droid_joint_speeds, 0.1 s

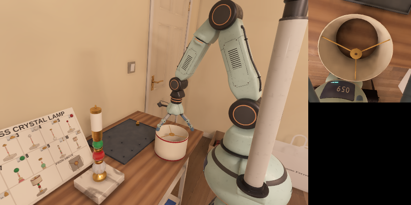R joints 10 15 137 1 23 100, 327 -58 157, 2 -1 -100, -35 -94 0, 142, tips 0 -109 127, 95 55 129, -94 54 129. Torso joints 321. Base. Camera 13 726 612, 46 -81 -35, -86 -51 7

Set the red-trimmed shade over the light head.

[-0.04, 0.09, -0.01, 0.02, -0.02, -0.04, 0.00, 0.000, 0.000, 0.000, 0.000, 0.000, 0.000, 0.000, 0.000, 0.000, 0.000, 0.000, 0.000, 0.00]
